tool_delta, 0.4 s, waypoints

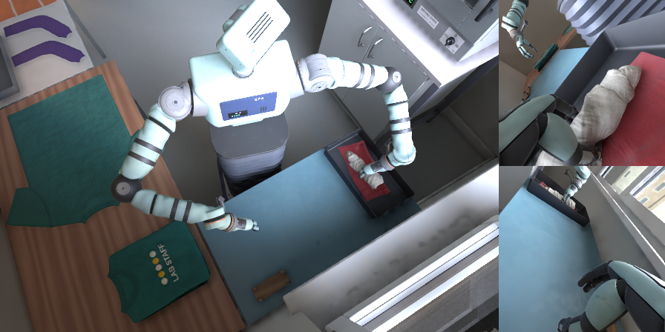R -46 1131 161, 0 100 0, 99 0 -14, 52, tips 13 7 104, 18 72 105, 4 72 106. L 467 1239 400, 0 100 0, 93 0 36, 23, tips 13 -15 105, 17 -52 106, 3 -48 106. Base. Camera 1258, -3 94 34, 100 3 0

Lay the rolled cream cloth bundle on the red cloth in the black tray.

R500500500500501502499t500500500i500500500m500500500 L500499499500501500482t500491499i500504499m500500500 B500500500
